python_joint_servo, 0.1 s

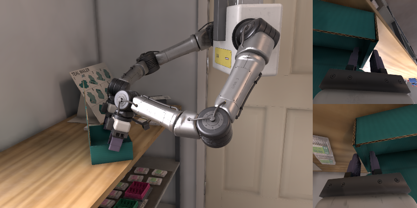R joints 68 13 -90 79 52 -71 64, 591 2 65, 34 5 -94, -14 99 0, 26. L joints 36 32 -44 98 32 -89 48, 562 224 65, 34 5 -94, -13 99 0, 32. Torso joints 375. Base. Camera 518 1241 483, -11 -96 -26, -99 12 -2
right.servo_j([1.182, 0.233, -1.578, 1.378, 0.902, -1.239, 1.115])
right.gripper.move(0.026)
left.servo_j([0.621, 0.562, -0.766, 1.712, 0.557, -1.561, 0.843])
left.gripper.move(0.032)
torso.move(0.375)
base.move(0.000, 0.000, 0.000)

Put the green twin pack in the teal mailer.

right.servo_j([1.249, 0.280, -1.562, 1.477, 0.951, -1.303, 1.139])
right.gripper.move(0.040)
left.servo_j([0.665, 0.605, -0.744, 1.799, 0.617, -1.648, 0.860])
left.gripper.move(0.040)
